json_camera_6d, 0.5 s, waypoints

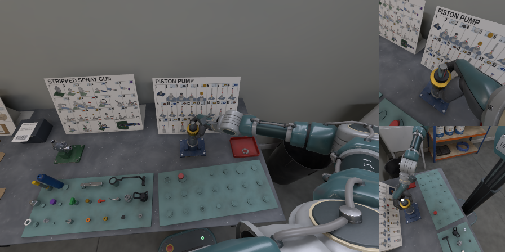R 19 31 756, -45 63 63, -28 -77 57, 37, tips 15 21 124, 25 73 125, 7 73 125, -10 43 56, -22 42 51. Base. Head -15 55. Camera 784, 0 -57 -82
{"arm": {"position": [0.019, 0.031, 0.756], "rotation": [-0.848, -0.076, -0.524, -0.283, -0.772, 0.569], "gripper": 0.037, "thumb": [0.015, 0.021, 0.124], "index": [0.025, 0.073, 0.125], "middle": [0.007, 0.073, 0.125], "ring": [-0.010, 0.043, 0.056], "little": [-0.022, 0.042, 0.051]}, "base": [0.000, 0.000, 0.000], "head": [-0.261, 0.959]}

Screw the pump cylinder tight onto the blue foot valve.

{"arm": {"position": [0.018, 0.033, 0.755], "rotation": [-0.779, -0.611, -0.143, 0.471, -0.719, 0.511], "gripper": 0.022, "thumb": [0.021, 0.065, 0.105], "index": [0.022, 0.050, 0.119], "middle": [0.005, 0.051, 0.116], "ring": [-0.011, 0.042, 0.056], "little": [-0.021, 0.042, 0.051]}, "base": [0.000, 0.000, 0.000], "head": [-0.260, 0.959]}
